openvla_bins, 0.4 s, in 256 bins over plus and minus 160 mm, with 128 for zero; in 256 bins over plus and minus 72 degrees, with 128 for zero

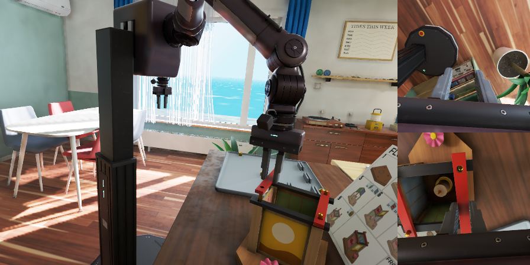R 174 105 548, -7 97 24, -83 -19 52, 17. L -225 -159 1380, -7 97 25, 70 -13 70, 36. Base. Camera 422, 7 -97 -25

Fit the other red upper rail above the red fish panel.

127 133 130 128 128 128 18 128 128 128 128 128 128 84 128 128 128
